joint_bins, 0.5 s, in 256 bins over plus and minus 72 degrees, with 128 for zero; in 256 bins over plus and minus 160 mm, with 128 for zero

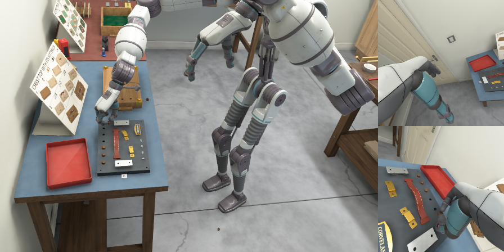R joints 86 34 -104 84 47 -41 56, 795 -86 868, 1 0 -100, 95 31 1, 1, tips 24 42 134, 27 71 136, 8 55 82. L joints 90 65 -41 103 73 -98 29, 646 427 1415, 0 0 -100, -100 0 0, 119, tips 21 14 152, 30 -130 154, 6 -130 154. Torso joints 555. Base. Camera 1181 1109 1906, -45 -63 -64, -86 51 10

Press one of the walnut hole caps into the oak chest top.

125 137 131 140 116 118 145 0 128 128 128 128 128 128 128 128 128 128 128 128 128 128 128 128 255 128 128 128 128 128 128 128 128 128 128 128 128 128
